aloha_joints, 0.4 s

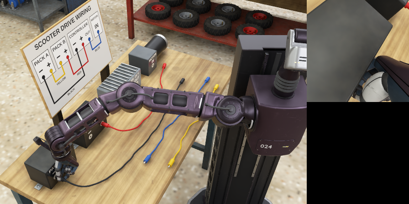R joints 53 103 -89 50 -63 71 -26, 154 -721 43, 48 -31 -82, -71 42 -57, 9, tips 9 32 102, 22 52 105, 4 54 106, -8 36 47, -19 35 43. Torso joints 604. Base. Camera 862 -375 1072, -73 -2 -68, -2 100 0
[0.933, 1.805, -1.550, 0.877, -1.094, 1.244, -0.459, 0.11, 0.009, 0.032, 0.102, 0.022, 0.052, 0.105, 0.004, 0.054, 0.106, -0.008, 0.036, 0.047, -0.019, 0.035, 0.043, 0.604, 0.000, 0.000, 0.000]

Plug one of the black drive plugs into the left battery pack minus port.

[0.928, 1.814, -1.547, 0.896, -1.102, 1.232, -0.445, 0.00, 0.018, 0.067, 0.080, 0.016, 0.031, 0.095, 0.004, 0.032, 0.094, -0.009, 0.035, 0.047, -0.019, 0.035, 0.042, 0.604, 0.000, 0.000, -0.001]
